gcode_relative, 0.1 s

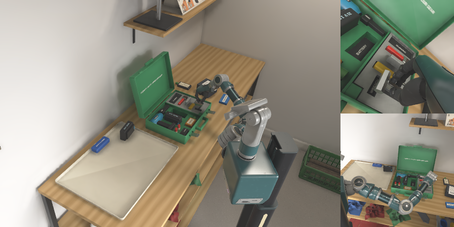R 85 -752 108, -1 -1 -100, 84 -54 0, 4, tips 15 37 124, 24 56 125, 7 56 125, -10 43 56, -22 42 51. Base. Camera 489 841 1284, -10 -77 -62, -99 8 7

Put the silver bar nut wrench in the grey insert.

G91 G1 X-0.1 Y0.0 Z-9.2 A0.0 B0.0 C0.0 S0.0
